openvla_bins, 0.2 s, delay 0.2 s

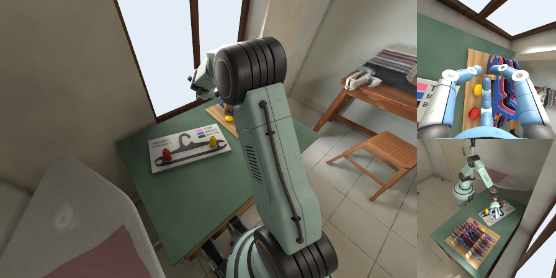R -3 -250 844, 11 -10 99, 90 -41 -14, 19, tips 0 -18 146, 15 8 147, -15 9 146. Base. Camera 668, 0 -66 -75

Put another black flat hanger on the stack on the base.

169 112 122 145 103 125 36 128 128 128 128 128 128 128 128 128 128 128 128
